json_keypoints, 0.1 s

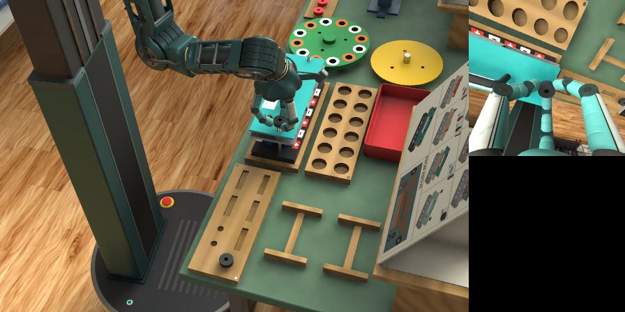R 365 -40 134, 0 0 -100, -28 -96 0, 23, tips 0 -21 151, 17 10 151, -17 10 151. Base. Camera 563 -1014 1114, -21 64 -74, 97 22 -8
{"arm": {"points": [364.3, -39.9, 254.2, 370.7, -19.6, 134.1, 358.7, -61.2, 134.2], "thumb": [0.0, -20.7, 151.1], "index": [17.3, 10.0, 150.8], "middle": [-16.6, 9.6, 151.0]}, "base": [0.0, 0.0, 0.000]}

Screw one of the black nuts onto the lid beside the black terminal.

{"arm": {"points": [364.4, -42.1, 252.1, 368.2, -27.9, 132.2, 360.3, -55.4, 132.1], "thumb": [0.0, -10.9, 147.0], "index": [4.5, 2.1, 144.0], "middle": [-3.8, 2.7, 144.2]}}
